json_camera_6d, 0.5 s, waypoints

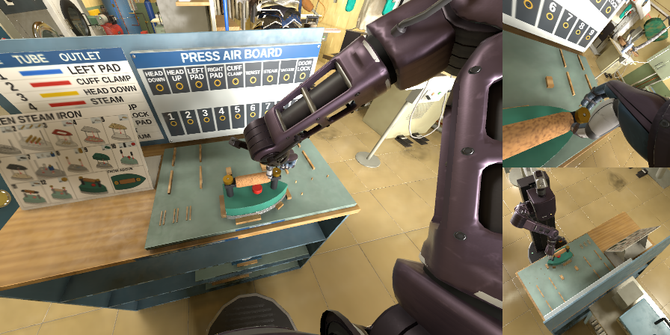R 70 9 482, 0 68 73, 59 -59 55, 35, tips 16 16 104, 20 63 105, 6 63 105, -8 33 55, -18 33 50. Base. Head -6 47. Camera 520, 0 -68 -73
{"arm": {"position": [0.070, 0.009, 0.482], "rotation": [-0.807, -0.434, 0.401, 0.591, -0.590, 0.550], "gripper": 0.035, "thumb": [0.016, 0.016, 0.104], "index": [0.020, 0.063, 0.105], "middle": [0.006, 0.063, 0.105], "ring": [-0.008, 0.033, 0.055], "little": [-0.018, 0.033, 0.050]}, "base": [0.000, 0.000, 0.000], "head": [-0.105, 0.821]}

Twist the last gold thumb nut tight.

{"arm": {"position": [0.071, 0.011, 0.483], "rotation": [-0.998, 0.052, -0.047, -0.070, -0.729, 0.681], "gripper": 0.034, "thumb": [0.013, 0.016, 0.104], "index": [0.020, 0.063, 0.105], "middle": [0.006, 0.063, 0.105], "ring": [-0.008, 0.033, 0.055], "little": [-0.018, 0.033, 0.050]}, "base": [0.000, 0.000, 0.000], "head": [-0.105, 0.821]}
